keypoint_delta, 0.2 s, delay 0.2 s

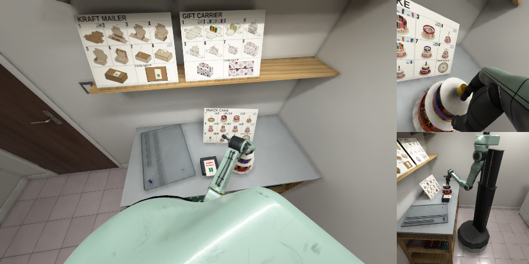R 277 757 426, 0 100 0, 84 0 55, 23, tips 19 24 149, 20 82 150, 8 52 89, -13 48 80. Base. Head -43 52. Camera 1761, 0 79 62, 100 0 0

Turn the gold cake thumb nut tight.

R509502531495500497502500503t500500500i499506501m500500500r500500500 B500500501
